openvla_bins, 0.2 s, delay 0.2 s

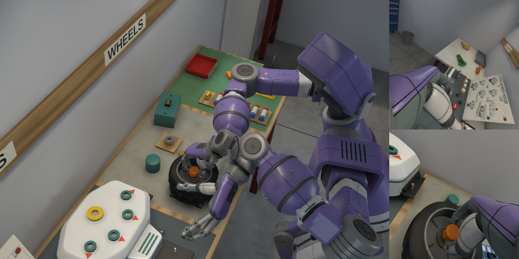R -1 138 1548, -7 72 69, -77 -48 42, 37, tips 14 20 124, 24 72 125, 6 73 125, -10 41 66. L -26 190 1088, -90 29 32, -11 -87 48, 96, tips 15 12 123, 21 -106 124, 4 -106 125, -13 -107 122. Base. Camera 2149, 7 -71 -70

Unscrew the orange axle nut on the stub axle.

128 128 128 122 187 183 98 128 128 128 128 128 128 128 128 128 128 128 128 128 128 128 128 128 128 255 128 128 128 128 128 128 128 128 128 128 128 128 128 128 128
